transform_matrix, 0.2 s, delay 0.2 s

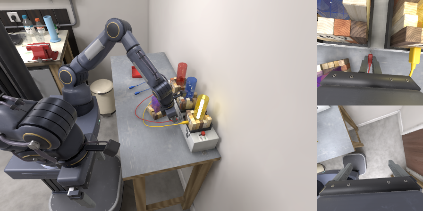R 313 -370 293, 14 0 -99, 0 -100 0, 110. L 577 50 52, 34 7 -94, 21 -98 0, 12. Base. Camera 452 -573 754, 5 72 -70, 100 -3 4
right matrix: 0.990 -0.001 0.140 0.313 -0.002 -1.000 0.003 -0.370 0.140 -0.003 -0.990 0.293; gripper: 0.110
left matrix: 0.916 0.214 0.340 0.577 0.201 -0.977 0.073 0.050 0.347 0.001 -0.938 0.052; gripper: 0.012
base: 0.000 0.000 0.000

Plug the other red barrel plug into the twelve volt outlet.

left matrix: 0.916 0.214 0.339 0.587 0.201 -0.977 0.073 0.052 0.347 0.001 -0.938 0.051; gripper: 0.000
